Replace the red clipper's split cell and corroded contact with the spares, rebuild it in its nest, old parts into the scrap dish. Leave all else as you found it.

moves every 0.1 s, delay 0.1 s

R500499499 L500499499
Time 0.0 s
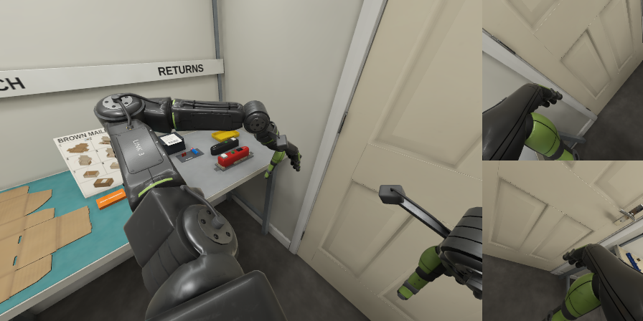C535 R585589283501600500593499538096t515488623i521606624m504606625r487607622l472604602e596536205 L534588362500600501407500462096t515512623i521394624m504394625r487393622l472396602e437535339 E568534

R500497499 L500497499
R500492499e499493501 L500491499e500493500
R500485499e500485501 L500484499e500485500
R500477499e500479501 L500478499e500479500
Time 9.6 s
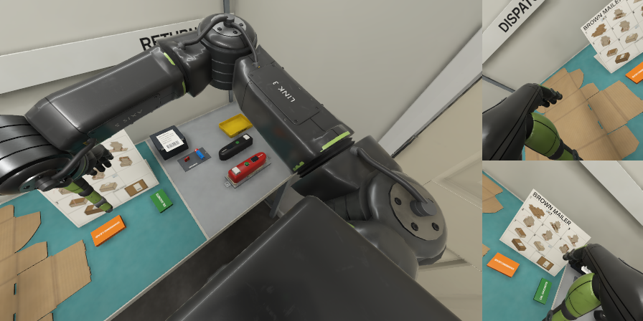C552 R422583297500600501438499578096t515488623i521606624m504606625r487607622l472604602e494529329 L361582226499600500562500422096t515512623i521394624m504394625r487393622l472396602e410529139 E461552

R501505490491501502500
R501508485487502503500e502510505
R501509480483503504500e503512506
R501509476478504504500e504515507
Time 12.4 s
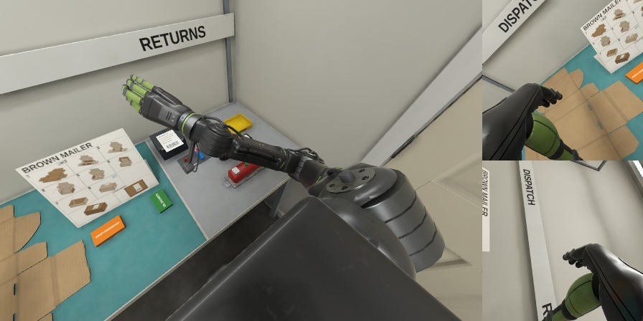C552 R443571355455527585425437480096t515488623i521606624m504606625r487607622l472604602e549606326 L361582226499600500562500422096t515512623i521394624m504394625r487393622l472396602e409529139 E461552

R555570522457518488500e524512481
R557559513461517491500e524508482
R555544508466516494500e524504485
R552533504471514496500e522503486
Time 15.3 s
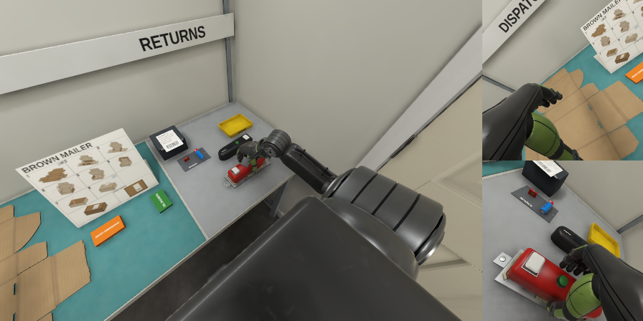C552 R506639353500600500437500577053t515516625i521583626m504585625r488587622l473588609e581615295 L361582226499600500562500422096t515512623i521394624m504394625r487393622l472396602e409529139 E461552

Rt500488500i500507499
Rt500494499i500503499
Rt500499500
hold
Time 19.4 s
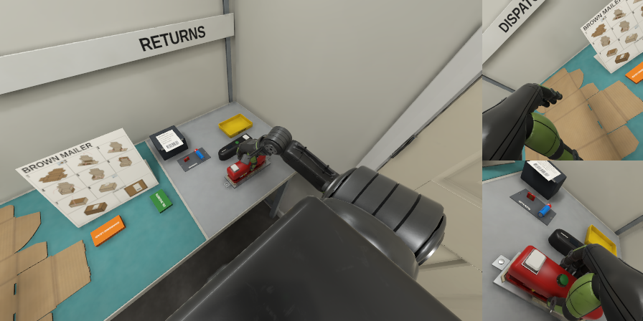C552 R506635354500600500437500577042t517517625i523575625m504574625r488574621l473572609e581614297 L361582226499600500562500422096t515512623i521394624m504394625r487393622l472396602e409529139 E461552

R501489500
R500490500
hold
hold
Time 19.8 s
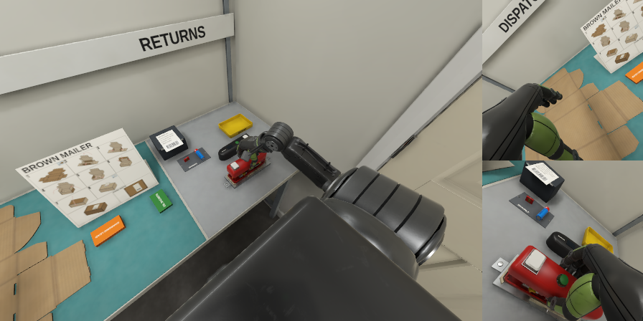C552 R506632354500600500437500578042t517517625i523575625m504574625r488574621l473571609e581613299 L361582226499600500562500422096t515512623i521394624m504394625r487393622l472396602e409529139 E461552

R501500500
hold
hold
R493492499t502553475i497470490m500483495r501493499l501498500
R483486497t501548480i497473492m500485495r501494499
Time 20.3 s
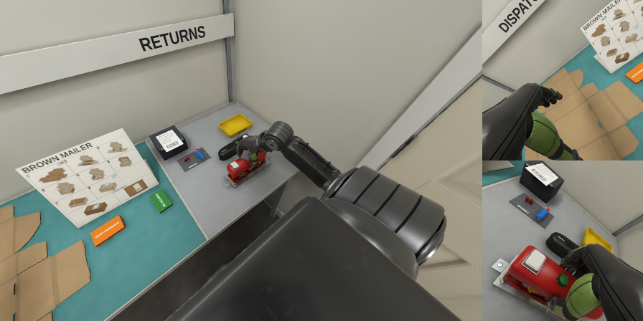C552 R505630353500600500437500578042t517517625i522575625m504574625r488574622l473571609e580613300 L361582226499600500562500422096t515512623i521394624m504394625r487393622l472396602e409529139 E461552

R468489494t500544483i498476493m500487496l501499500
R454496491499500500500t499541485i500477494r500495499
R445499489t499539487i500478495m501488497e447514517
R442499489499499500500t498537488i500479495l500501500e443513514
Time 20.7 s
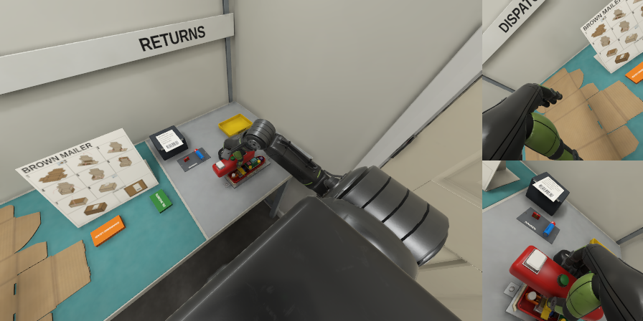C552 R490628350500600499437501578043t516517624i520575625m504574625r488573622l473571610e570615306 L361582226499600500562500422096t515512623i521394624m504394625r487393622l472396602e409529139 E461552

R442499488t498536489i500480495m501489497
R446500489t498535489r501495499
R459507491i500481496r501495499
R473516494
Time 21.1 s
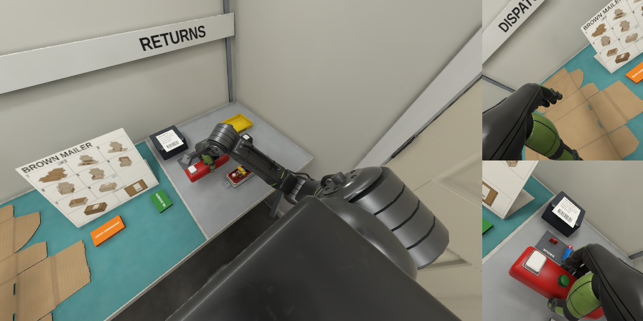C552 R466628346501600499436502577043t515517624i520575625m504575626r488574622l473573610e547619311 L361582226499600500562500422096t515512623i521394624m504394625r487393622l472396602e410529139 E461552

R487526496t500534490m501489497r501495499
R496531498
R501527500i500482496
R502520500m500490497r500496499l499500500
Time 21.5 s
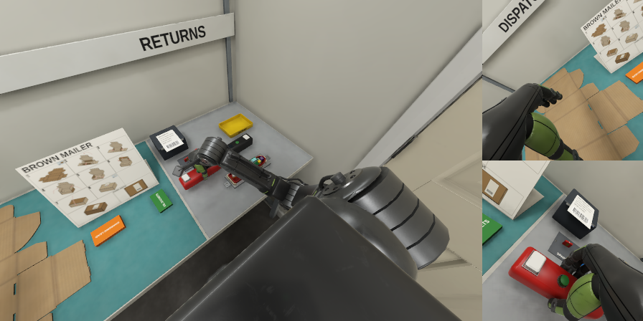C552 R460640344501600498436502577043t515516624i520575625m504575626r488574622l473573610e543622307 L361582226499600500562500422096t515512623i521394624m504394625r487393622l472396602e410529139 E461552

R502515500
R501512500
R501507500
hold
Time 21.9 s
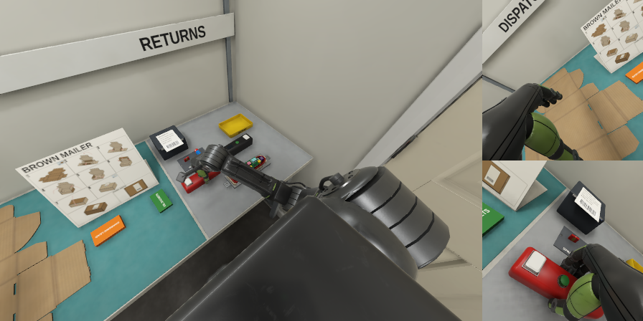C552 R460646345500600499436501577043t515516624i521575625m504574625r488574622l472574610e545623305 L361582226499600500562500422096t515512623i521394624m504394625r487393622l472396602e409529139 E461552

hold
hold
R501500501500500500500
hold
hold
R501500500
R501499500500500500500
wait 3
R501500500t500524495i500487497m500493498r500497500
R501501500499500500500t500507499i500496499m500498499r500499500
R502502500t500499500i500501500m500501500r500501500l500501500
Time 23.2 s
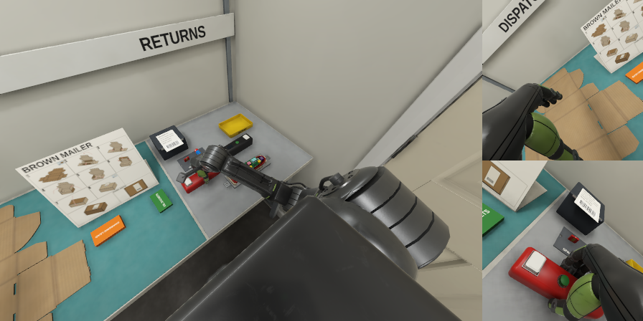C552 R460646345500600500436500577044t515516624i521575625m504575625r488575622l472574610e545623304 L361582226499600500562500422096t515512623i521394624m504394625r487393622l472396602e409529139 E461552

R502502500499501499500t500497500i500504500m500503500r500504500l500504500
Rt500495499i500506500m500506500r500506500l500507500
Rt500488499i500515500m500515500r500513500l500515499
Rt500491500i500513500m500517500r500510500
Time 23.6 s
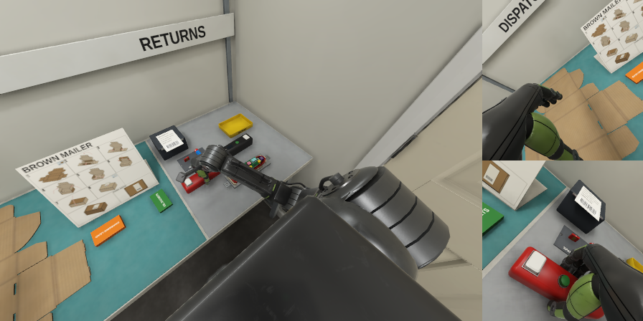C552 R460646345501600498437502578052t515512624i521579625m504578625r488579622l472579610e544623304 L361582226499600500562500422096t515512623i521394624m504394625r487393622l472396602e409529139 E461552

Rt500495501i500512500m500516500
Rt500501501i500501500m501511500l500502500
Ri500497500
hold
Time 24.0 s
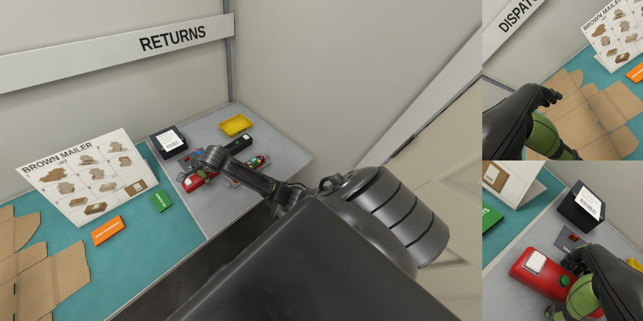C552 R460646345501600499437501578072t515505625i521591625m504593625r488588622l472590609e544623305 L361582226499600500562500422096t515512623i521394624m504394625r487393622l472396602e409529139 E461552

Rm500502501
hold
Rm500500501
hold
Rm500499500
Rm500498500
Rm500497500
hold
Rm500496501
hold
Rm499495501
hold
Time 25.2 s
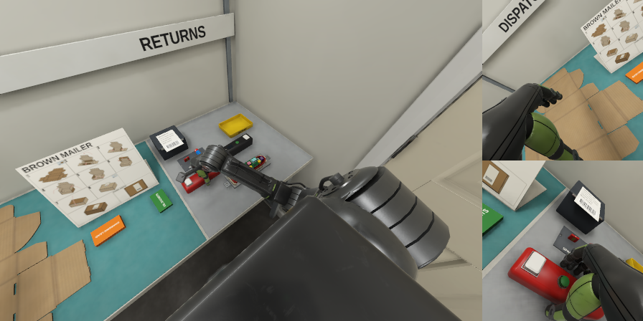C552 R460646345500600499437501578069t514506625i521588625m504591626r488588622l472590609e545623304 L361582226499600500562500422096t515512623i521394624m504394625r487393622l472396602e410529139 E461552

Rm499495500
Rm500494500
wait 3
Rm500495499
hold
hold
R502497499m500498500
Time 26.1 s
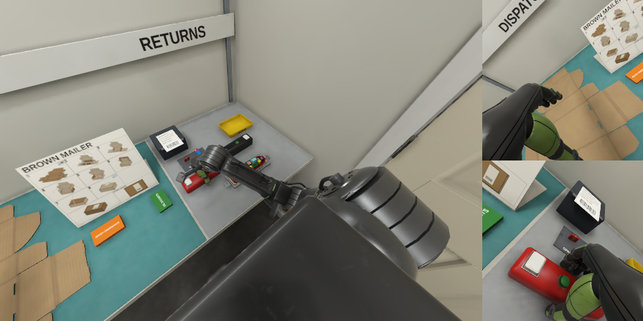C552 R460646345500600499437501578066t514506625i521588625m504587625r488588622l472590609e545623304 L361582226499600500562500422096t515512623i521394624m504394625r487393622l472396602e409529139 E461552

R501493500m500499500
R501485501
R501478500m500502501
R501475500
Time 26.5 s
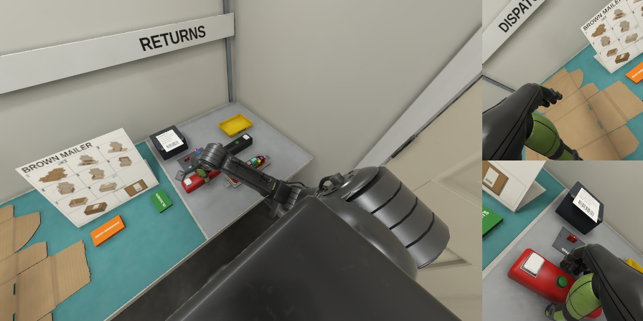C552 R461643345501600498437502578066t514506625i521588625m504585625r488588622l472590609e544623305 L361582226499600500562500422096t515512623i521394624m504394625r487393622l472396602e409529139 E461552

R500476500m500502500
R501482500
R501488501
R501494500
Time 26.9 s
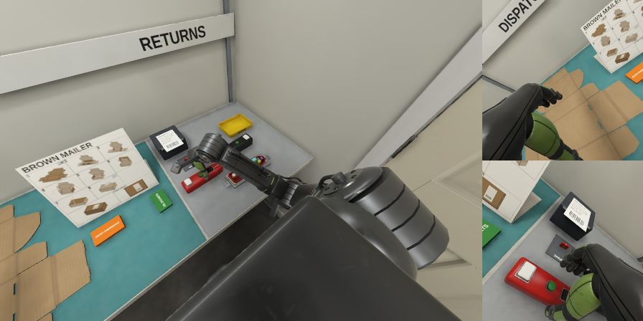C552 R461634344501600498437502578067t514506625i521588625m504587625r488588622l472590609e541621308 L361582226499600500562500422096t515512623i521394624m504394625r487393622l472396602e410529139 E461552

hold
R501499500
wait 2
Rt500498500i499503501m500493499r500498500
Rt501492500i498509500m501475489r500482495l501491502
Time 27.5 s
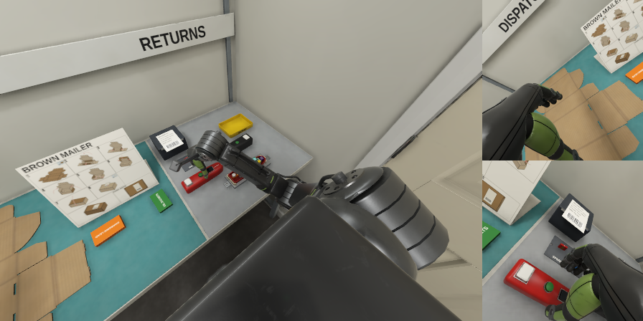C552 R461632344501600498437502578067t514506625i521588625m504588625r488588622l472590609e540621309 L361582226499600500562500422096t515512623i521394624m504394625r487393622l472396602e409529139 E461552

Rt501486499i496514499m501463470r501458475l504467496
Rt501485498i496514498m502465457r502457456l507449473
Rt500489498i498509498m501481466r503473455l505460454
Ri498504499m501494479l502484457
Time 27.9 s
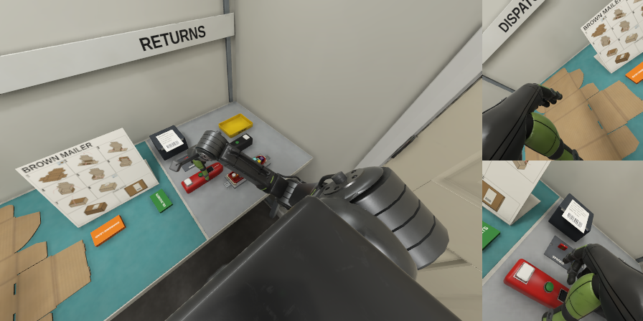C552 R461632344501600498437502578068t515494624i518602625m505550596r488548598l476555604e540621309 L361582226499600500562500422096t515512623i521394624m504394625r487393622l472396602e410529139 E461552

Rl500500477
Ri499500500m500500495l501501494
Rr500500498l501500498 Lt501500500i500499500
Rr500500498l501500498 Lt520488503i501493497m500496500r500499500
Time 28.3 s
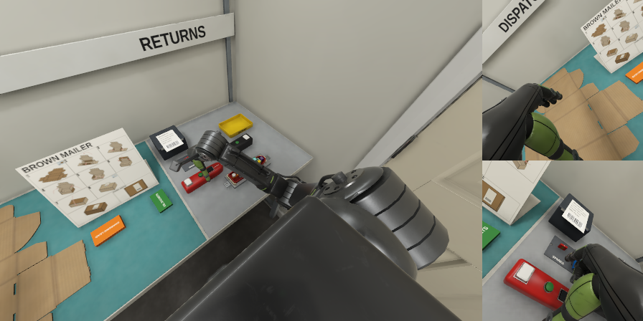C552 R461633344501600498437502578072t515488623i516605624m506544575r490540570l479538562e540621309 L361582226499600500562500422096t515512623i521394624m504394625r487393622l472396602e410529139 E461552

Rr500500498 Lt550458495i502483492m500486497r499491497l499498499
Rr500500498 Lt559428477i504468479m500466488r498484494l495492495
Rr500500498 Lt535411458i505470478m500466485r496470483l491486489
Lt495421455m500471482l490485486
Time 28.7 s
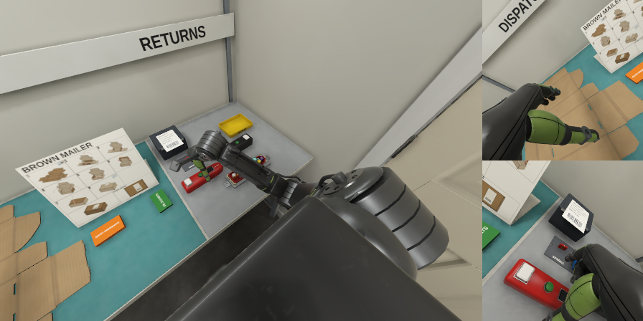C552 R461633344501600498437502578072t515488623i515606624m506544574r490540568l479538560e540621309 L361582226499600500562500422083t563476620i523379617m504378622r487385619l470393601e409529139 E461552

Lt478451471i502491491r497485488l493490490
Lt482480489i500496496m501492492r499495495l496494493
Lt494499502i496510509m500507506r499500500l499498497
Lt496514510i491541524m499548522r501528516l501510508
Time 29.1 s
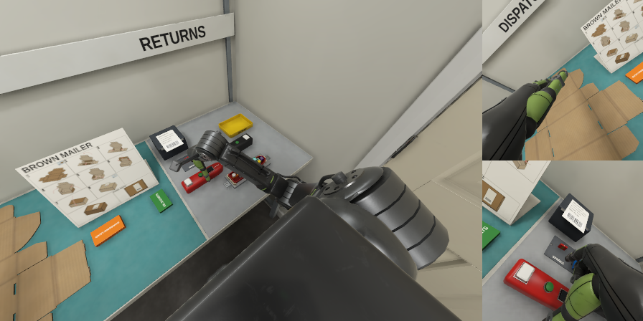C552 R461633344501600498437502578072t515488623i515606624m506544574r490540567l479538560e540621309 L361582226499600500562500422029t561399575i526361602m504349605r483361603l461379588e410529139 E461552

Lt488528513i491572525m500593504r504577510l507547518
Lt476540507i495573513m502594465r507594473l514576495
Lt468542496i499552500m503558453r506567447l514568467
Lt477531493i501525496l518534459
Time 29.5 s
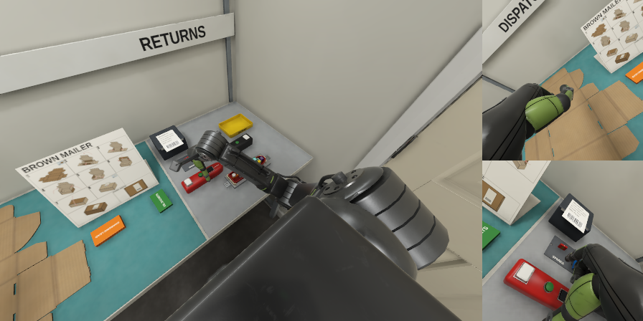C552 R461633344501600498437502578072t515488623i515606624m506544574r490540567l479538560e540621309 L361582226499600500562500422000t541430588i516435628m505450597r488450600l463446597e410529139 E461552

Lt487516494i501510497m501503490
Lt494506497i501505498m500501494r500500495l500500491
R502497500500499500500t500512502i500494502 L504499502i500502500m500500495r500500498l500500495
R504489501500498500500t500516500i500489502 L512500512502502500500t498502499i500501500
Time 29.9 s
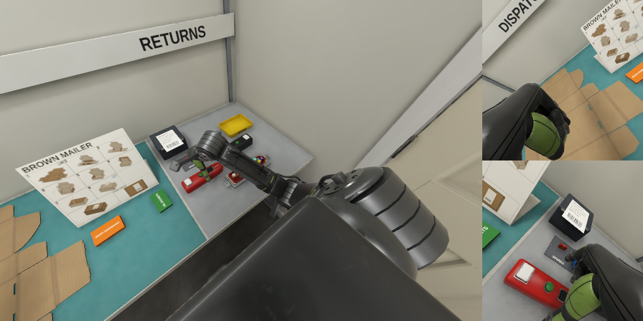C552 R461633344501600498437502578072t515488623i515606624m506544574r490540567l479538560e540621309 L361582226499600500562500422000t523453582i517451624m506457577r490460567l478462563e410529139 E461552

R507483502500496501500t500516498i500488501 L521500523504505501500t498502499
R512487503500490501500t500511493i500489498 L530501533505507501500
R518495504500484501500t501512485i500490491 L536502538506508501500
R521499505500482501500t500510486i500487483 L538502541506508501500
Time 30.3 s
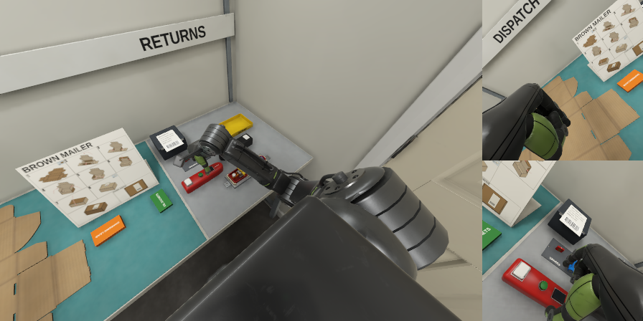C552 R463628345500600498431501573047t515506621i516592625m506544574r490540567l479538560e543619312 L368582235498600504557504418000t521456581i517452625m506456574r490460566l478462560e406531141 E461552

R522499506500481502500t501511489i501489484 L538502541507508501500
R522499506500481502500t501510495i501490490 L537502541507508501500
R522499505500482502500i501490497 L537502541507508501500
R522499505500482501500i501489500 L537502541507509501500
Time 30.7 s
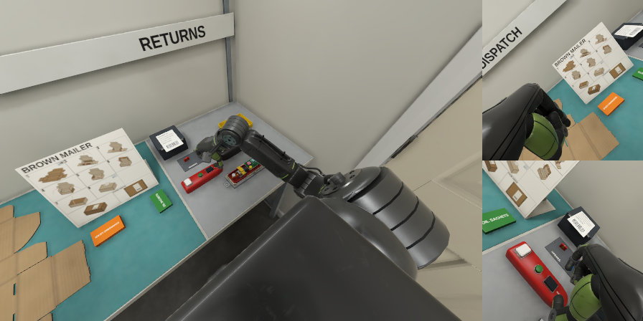C552 R473627348499600499412500548023t517521607i516575607m506544574r490540567l479538560e559615314 L386584255498599515546515412000t521456581i517452624m506456574r490460566l478462560e391548152 E461552

R522499505500482501500t501504500i501495500 L536502540507509501500
R521499506500482502500t500504500 L536503540506508501500e477552555
R522499505500482502500t500500499i501497498m500500499r500501498l500501499 L538503540506508501500
R522499505500481501500t500501500i500498500m500499500r500500499 L539504539507508501500
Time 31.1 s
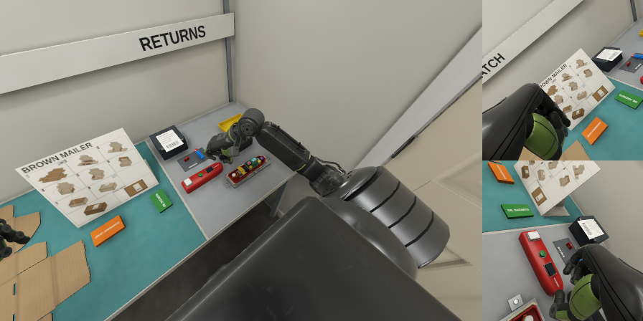C552 R481628350498600498403498526015t517526606i517568607m506544574r490540567l479538560e567611315 L399585271499597524536522409000t521456581i517452624m506456574r490460566l478462560e382566168 E461552

R522499505500481501500i500499500 L540507536507509501500
R522499505500482501500t500506498i500494498m500500499r500500499l500500499 L540508533507509501500
R521500504500482501500t500501500i500500501m500501500r500501500l500500501 L540510532507508501500
R521499504500482501500t501506498i501494498m500500499r500500499l500500499 L540512530507508501500
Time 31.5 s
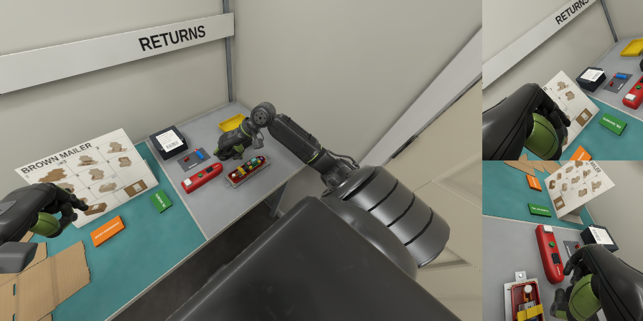C552 R490628352497600497400497498011t517528606i518565607m506543574r490540566l479539559e573605317 L416588287501594533523532408000t521456581i517452624m506456574r490460566l478462560e380582191 E461552

R521499504500481502500t500499501i499502501m500500501r500500501l500500501 L541514528508510501500
R521498505500481502500i499502501 L541515526508510501500
R521498505500482501500 L542517524508510500500
R521499504500482501500 L543518522509510501500
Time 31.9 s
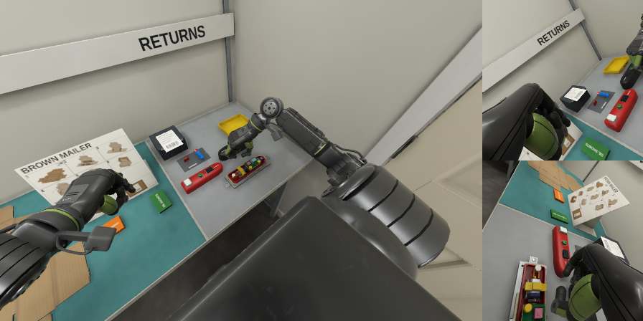C552 R500627354495600496406494467010t517529606i518565607m506543574r490540566l478539560e577600319 L436595302506590543509543410000t521456581i517452624m506456574r490460566l478462560e389598209 E461552

R520499504500481501500 L543520521509510501500e521526515
R520499504501481501500 L543522519509511501500
R520499504501482501500 L543523517509511501500
R520499504500482501500e501488509 L541523516509510501500
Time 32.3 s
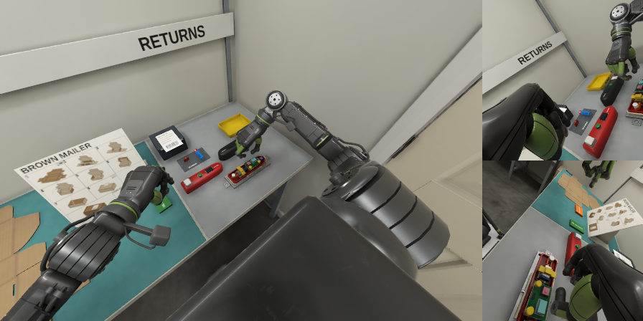C552 R507627356495600495416493446011t517529606i517566608m506543574r490540566l478539560e576598321 L452603311511585552496552415000t521456581i517452624m506456574r490460566l478462560e396605214 E461552

R520500504500482501500e503484510 L539522516508510500500
R517506503501484501500e503485509 L535521515508510500500
R513514502501488500500e502490506 L533521516508510501500
R507520500500494500500e499498502 L535523519508509501500
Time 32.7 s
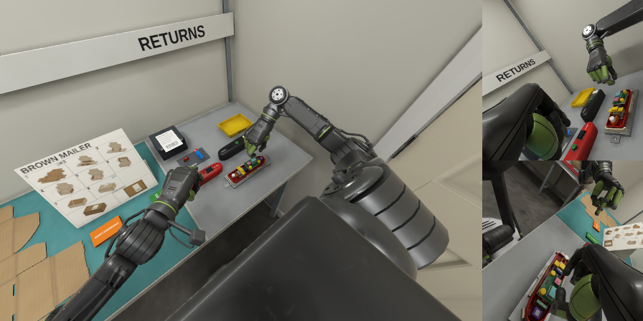C552 R516629358495600494433492426011t517529606i517566608m506543574r490540566l478539560e577592325 L469613319518578559483562424000t521456581i517452624m506456574r490460566l478462560e406614218 E461552

R502521499500498500500 L537526525506507500500
R500514498 L536530533504504500500
L531531538
L521524532
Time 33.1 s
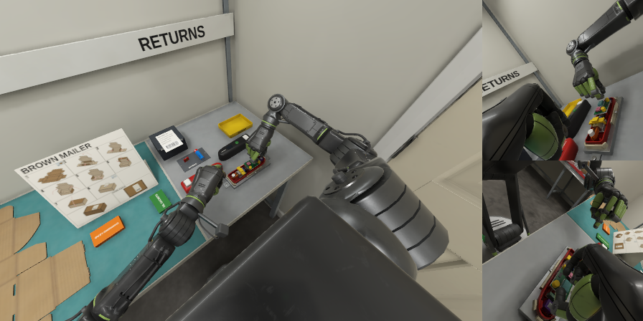C552 R518637358495600493438492422011t517529606i517566608m506543574r490540566l478539560e577593325 L487627332524573564474568432000t521456581i517452624m506456574r490460566l478462560e424621228 E461552

L510515522
L503507511
hold
hold
